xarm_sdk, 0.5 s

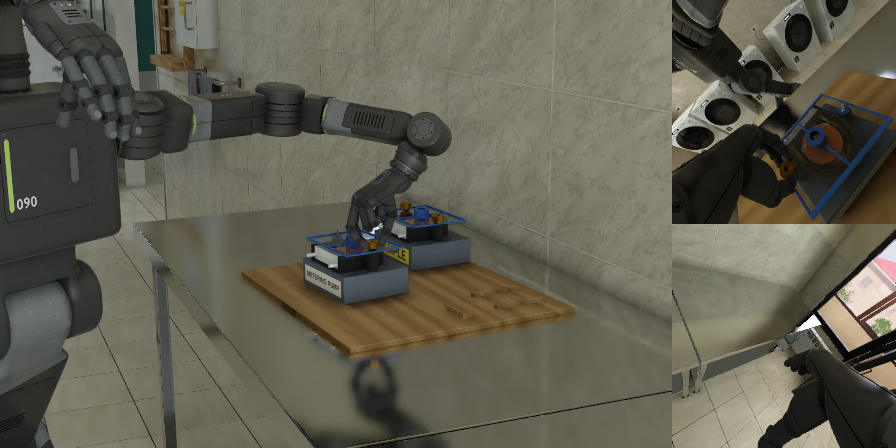R 462 -197 451, 0 0 -100, 100 0 0, 96, tips 15 -12 123, 21 106 124, 4 106 125, -13 107 122, -28 104 102. L 256 567 122, 0 0 -100, 62 79 0, 17, tips 16 -31 123, 24 -63 125, 6 -63 124, -10 -43 56, -22 -41 51. Camera 1436 -937 616, -63 74 -23, 77 64 -2
right.set_servo_cartesian([462.0, -197.3, 451.3, -179.9, 0.0, 90.0])
right.set_gripper_position(850)
right.move_thumb(14.9, -12.0, 123.1)
right.move_index(21.1, 105.6, 124.2)
right.move_middle(3.9, 106.3, 125.3)
right.move_ring(-12.6, 106.7, 121.6)
right.move_little(-28.2, 104.4, 102.2)
left.set_servo_cartesian([255.7, 566.7, 121.8, 179.8, 0.2, 141.8])
left.set_gripper_position(152)
left.move_thumb(15.6, -31.0, 123.3)
left.move_index(24.0, -63.2, 124.9)
left.move_middle(5.7, -63.1, 124.4)
left.move_ring(-9.8, -43.4, 55.5)
left.move_little(-21.7, -41.4, 50.8)

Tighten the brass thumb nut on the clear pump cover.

right.set_servo_cartesian([462.3, -197.5, 451.2, -180.0, 0.0, 90.0])
left.set_servo_cartesian([256.6, 566.6, 121.6, 179.6, 0.4, 162.2])
left.set_gripper_position(176)
left.move_thumb(15.5, -28.9, 123.5)
left.move_index(24.2, -64.4, 124.9)
left.move_middle(5.6, -64.1, 124.5)
left.move_ring(-10.0, -43.6, 55.3)
left.move_little(-20.9, -40.6, 51.6)
